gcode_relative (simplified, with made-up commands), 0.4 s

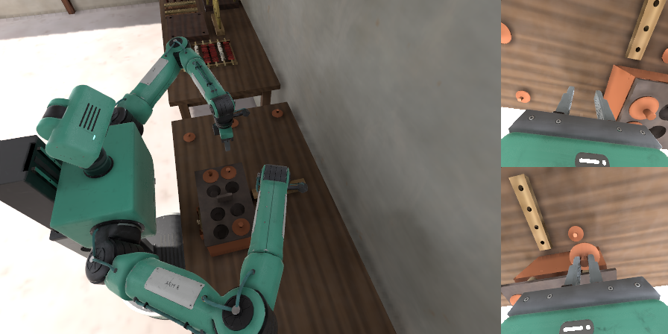R 535 -141 956, 1 0 -100, -1 -100 0, 15. L 441 199 940, 0 -1 -100, 0 -100 1, 40. Base. Camera 373 -503 1788, 13 55 -83, 97 -24 0

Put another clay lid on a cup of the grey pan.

T1 G91 G1 X-87.5 Y20.3 Z34.1 A0.0 B0.0 C0.0 S6.2
T2 G91 G1 X2.6 Y90.4 Z-35.2
